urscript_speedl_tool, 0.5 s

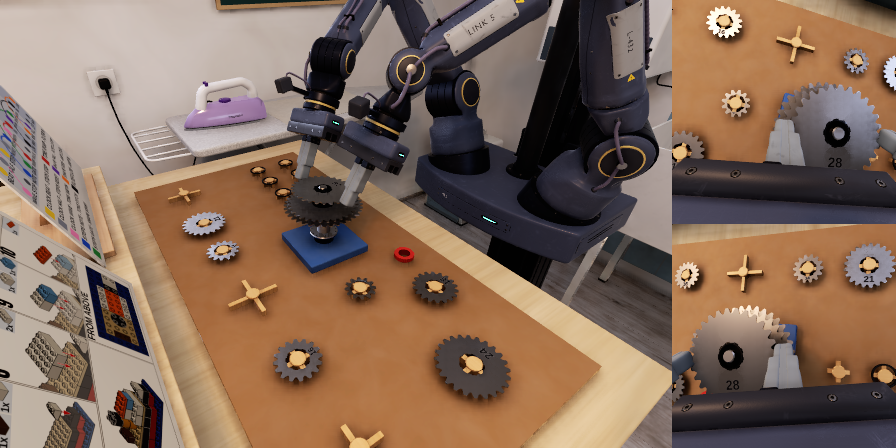R -66 333 667, -27 87 -42, -66 15 73, 0. L 23 331 567, -41 87 -26, -67 -9 74, 0. Base. Camera 482, 0 56 83, 100 0 0

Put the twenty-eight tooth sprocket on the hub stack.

speedl(in_tool([-0.006, 0.003, 0.012, -0.02, -0.16, 0.03]), a=5) # right
rq_move(255) # right
speedl(in_tool([-0.006, -0.003, 0.012, 0.00, -0.17, -0.02]), a=5) # left
rq_move(254) # left
set_base([0.000, 0.000, 0.000])
